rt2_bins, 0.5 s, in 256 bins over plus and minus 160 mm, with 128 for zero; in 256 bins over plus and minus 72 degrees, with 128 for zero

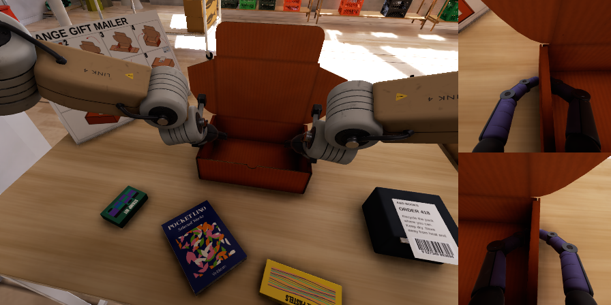R 588 -116 33, 72 -1 -70, -1 -100 0, 5, tips 0 -12 145, 0 10 146. L 595 148 32, 72 -1 -69, -1 -100 0, 5, tips 0 24 145, 0 2 146. Base. Head 9 44. Camera 115 14 446, 71 11 -70, 15 -99 0

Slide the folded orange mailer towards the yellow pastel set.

0 129 128 127 128 128 128 255 128 129 128 128 128 128 129 128 127 128 128 128 255 128 130 129 128 126 129 98 101 128 128 128
